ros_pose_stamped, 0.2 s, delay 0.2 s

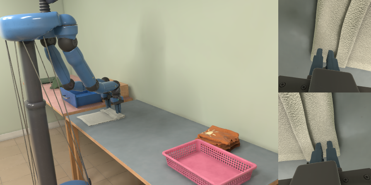R 516 61 47, 4 0 -100, 100 0 4, 12. L 516 238 48, 5 0 -100, -100 0 -5, 12. Base. Camera -452 -1856 759, 51 82 -25, 84 -54 -6
right_pose: {position: {x: 0.5164, y: 0.0606, z: 0.0468}, orientation: {x: 0.706, y: 0.708, z: 0.015, w: 0.014}}
right_gripper: {position: 0.0122}
left_pose: {position: {x: 0.5158, y: 0.2381, z: 0.0483}, orientation: {x: -0.708, y: 0.706, z: -0.015, w: 0.018}}
left_gripper: {position: 0.0123}
base: {forward: 0.0000, left: 0.0000, turn_left: 0.000}

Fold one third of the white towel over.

right_pose: {position: {x: 0.5230, y: 0.0619, z: 0.0218}, orientation: {x: 0.706, y: 0.708, z: -0.015, w: -0.016}}
left_pose: {position: {x: 0.5236, y: 0.2364, z: 0.0231}, orientation: {x: -0.707, y: 0.707, z: 0.017, w: -0.012}}
base: {forward: 0.0000, left: -0.0001, turn_left: 0.000}
